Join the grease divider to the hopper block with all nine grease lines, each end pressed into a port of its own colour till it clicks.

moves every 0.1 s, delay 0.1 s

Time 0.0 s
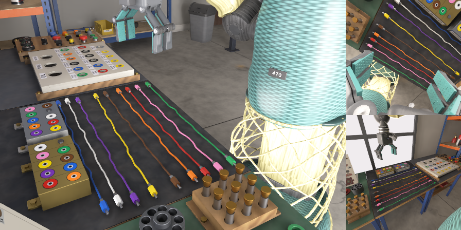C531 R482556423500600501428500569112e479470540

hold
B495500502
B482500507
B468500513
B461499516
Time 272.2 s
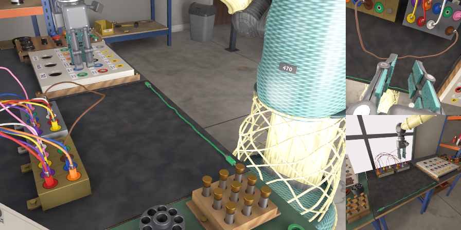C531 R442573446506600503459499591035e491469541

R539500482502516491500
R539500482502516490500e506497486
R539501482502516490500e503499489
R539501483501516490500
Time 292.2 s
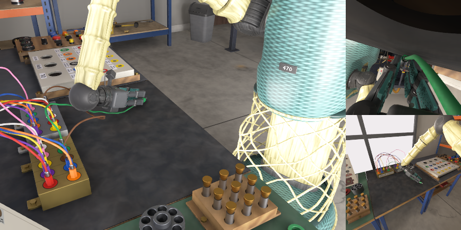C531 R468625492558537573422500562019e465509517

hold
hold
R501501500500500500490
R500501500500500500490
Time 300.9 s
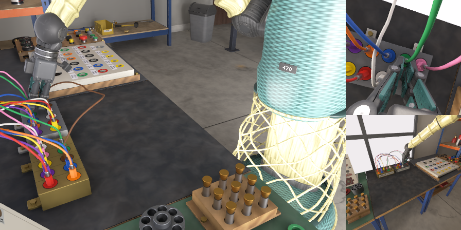C531 R395612456469593482453501588008e475486542

hold
hold
R501499500500500500520
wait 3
R500499500
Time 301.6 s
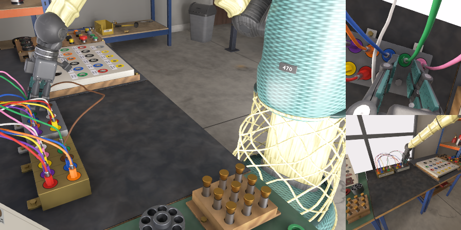C531 R395612456469593482453502588028e475486542

R501493500
R502485500
R504476501
R504469502
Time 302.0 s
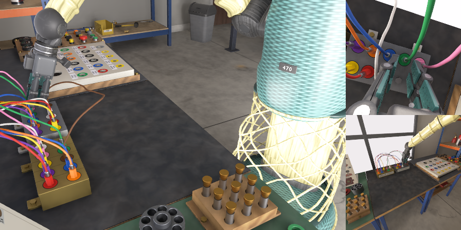C531 R396606456469593482453502588028e477484544

R504462502e511487518
R506458502e512486519
R510457501499500501500e516483516
R515459497499500502500e520479511
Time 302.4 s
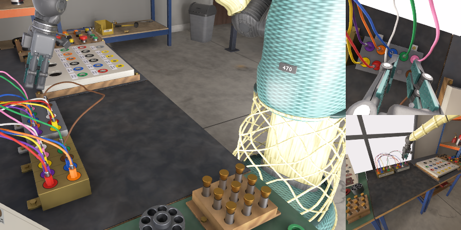C531 R399589457468593481453502588028e483477551

R524467491498500504500e525475501
R532476485497500506500e531471492
R537485482497500507500e536470483
R540489480497500508500e541470474
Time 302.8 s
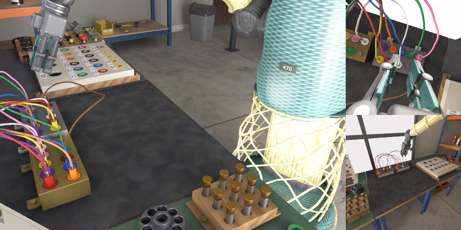C531 R411578452460589477453502588028e496465548

R540492480497500508500e546470468
R540492480496500507500e551471462
R540492480496500507500e557473457
R538492481496500507500e557478457
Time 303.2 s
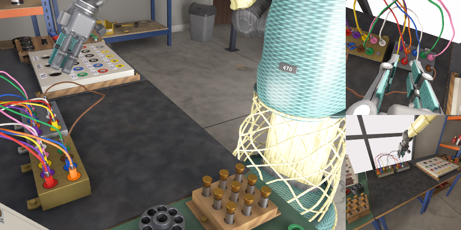C531 R428574443450582473453501588028e518453532

R532493484497500506500e552485461
R525495487498500505500e545490466
R517497492499500503500e534495474
R511498494499500502500e523497483
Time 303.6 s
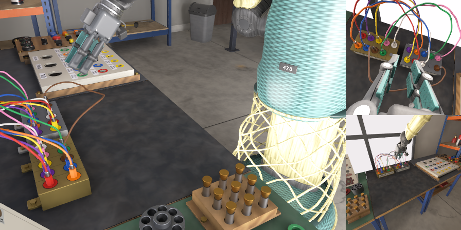C531 R439572438444577470453500588028e538448516

R505499497e510499492
Re502500499
hold
hold
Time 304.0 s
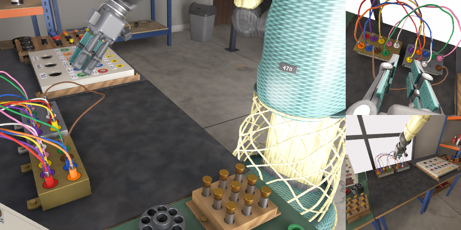C531 R441572437443576469453501588028e541448514

R501499500
hold
hold
hold
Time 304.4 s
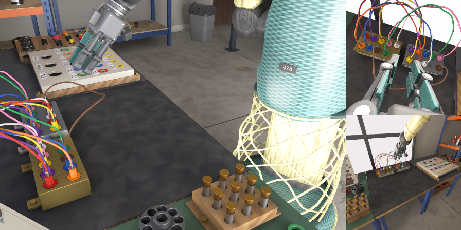C531 R441572437443576469453501588028e541448514

hold
hold
hold
hold
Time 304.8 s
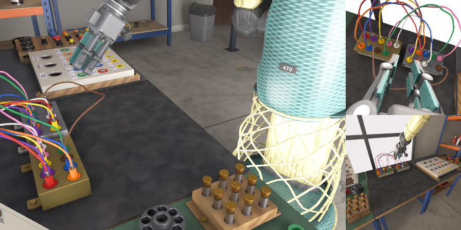C531 R441572437443576469453501588028e541448514

hold
hold
hold
hold
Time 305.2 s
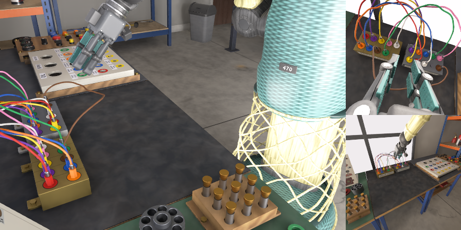C531 R441572437443576469453501588028e541448514

done
